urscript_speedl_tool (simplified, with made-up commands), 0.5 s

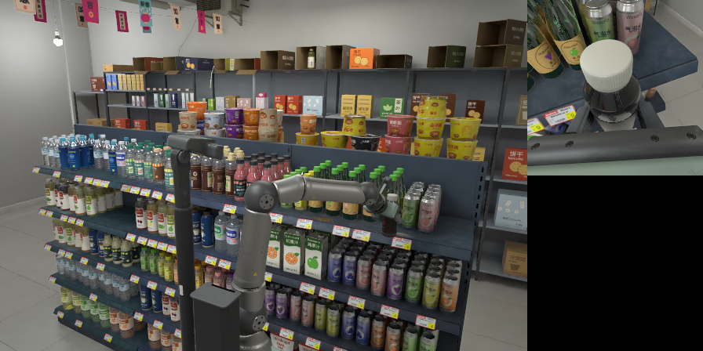R 466 489 1307, 59 59 56, 69 0 -73, 53. Base. Camera 896, 0 25 97, 100 0 0

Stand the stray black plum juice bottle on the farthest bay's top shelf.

speedl(in_tool([0.000, 0.000, 0.000, 0.00, 0.00, 0.00]), a=5)
rq_move(142)
set_base([0.000, -0.125, 0.000])
